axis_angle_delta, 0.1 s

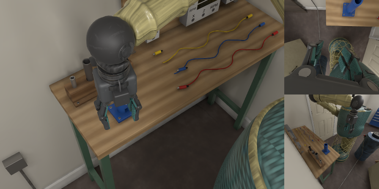R 326 323 315, 0 0 -100, 2 -100 0, 59. Camera -87 403 920, 58 -20 -79, -32 -95 0

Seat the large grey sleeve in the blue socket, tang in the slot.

position: 4.7 0.2 -0.8; rotation: 0.00 0.01 1.00 1.5; gripper: 6.0
